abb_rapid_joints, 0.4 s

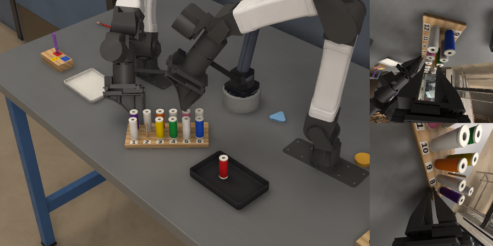R joints 29 -28 160 12 82 79, 245 -123 819, 43 40 -81, 60 54 59, 9. L joints 71 -5 120 32 104 19, 196 -15 893, 40 -43 -81, 74 67 1, 28. Camera 1056 846 1739, -57 -57 -60, -69 72 -3
T_ROB_R: MoveAbsJ [28.5,-27.8,160.4,12.3,81.7,78.8], vmax, fine, tool0;
T_ROB_R: g_MoveTo 9.0;
T_ROB_L: MoveAbsJ [71.0,-5.2,120.0,32.1,103.7,19.1], vmax, fine, tool0;
T_ROB_L: g_MoveTo 27.8;

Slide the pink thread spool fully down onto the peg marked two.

T_ROB_R: g_MoveTo 8.9;
T_ROB_L: MoveAbsJ [71.5,-4.8,120.4,31.5,103.8,20.1], vmax, fine, tool0;
